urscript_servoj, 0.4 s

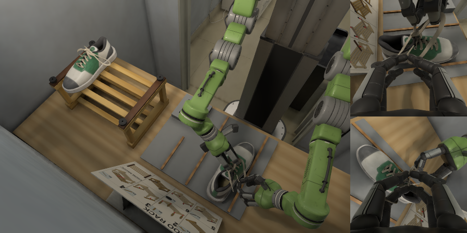R joints -7 -5 70 39 81 -117 4, 541 29 161, 1 67 -74, 65 56 51, 0, tips 18 -4 144, 18 10 144, -18 6 145, -18 -5 142. L joints 7 18 51 22 86 -127 33, 579 101 109, -10 -66 -75, -99 15 0, 0, tips 18 5 144, 18 -9 144, -18 -19 146, -18 19 147. Torso joints 751. Base. Camera 880 50 1024, -39 -30 -87, -55 84 -4
servoj([-0.1261, -0.0818, 1.2188, 0.6743, 1.4087, -2.0339, 0.0749]) # right
rq_move(255) # right
set_thumb([0.018, -0.004, 0.144]) # right
set_index([0.018, 0.010, 0.144]) # right
set_middle([-0.018, 0.006, 0.145]) # right
set_ring([-0.018, -0.005, 0.142]) # right
servoj([0.1305, 0.3078, 0.8958, 0.3831, 1.4934, -2.2120, 0.5788]) # left
rq_move(255) # left
set_thumb([0.018, 0.005, 0.144]) # left
set_index([0.018, -0.009, 0.144]) # left
set_middle([-0.018, -0.019, 0.146]) # left
set_ring([-0.018, 0.019, 0.147]) # left
set_torso([0.751])
set_base([0.000, 0.000, 0.0000])

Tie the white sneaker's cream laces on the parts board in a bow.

servoj([-0.1270, -0.0886, 1.2206, 0.6831, 1.4051, -2.0288, 0.0700]) # right
set_thumb([0.018, 0.004, 0.140]) # right
set_index([0.018, -0.004, 0.137]) # right
set_middle([-0.018, -0.003, 0.140]) # right
set_ring([-0.018, 0.002, 0.139]) # right
servoj([0.1284, 0.2286, 0.9500, 0.4257, 1.4799, -2.1754, 0.6108]) # left
set_thumb([0.018, -0.004, 0.140]) # left
set_index([0.018, 0.004, 0.137]) # left
set_base([0.000, 0.000, -0.0002])
